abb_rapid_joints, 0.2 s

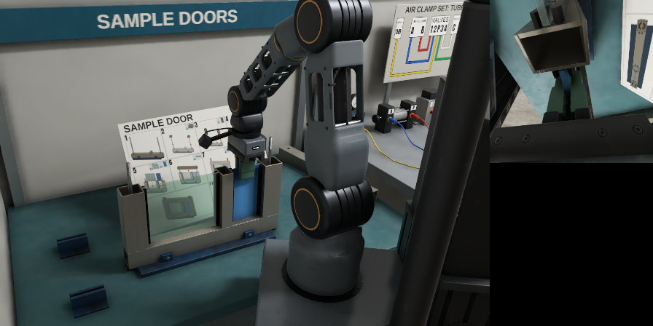R joints 55 3 131 0 45 -88, 244 -261 949, 0 0 -100, 56 -83 0, 4. Torso joints 473. Base. Camera 151 709 1453, 9 -89 -44, -99 -11 3
MoveAbsJ [54.7,3.3,131.3,-0.3,45.4,-88.3], vmax, fine, tool0;
g_MoveTo 4.4;
Set_torso [473.2];
Set_base [0.0,0.0,0.0];

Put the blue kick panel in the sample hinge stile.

MoveAbsJ [54.7,3.3,131.3,-0.2,45.4,-88.4], vmax, fine, tool0;
g_MoveTo 19.4;
Set_base [0.1,0.0,0.0];
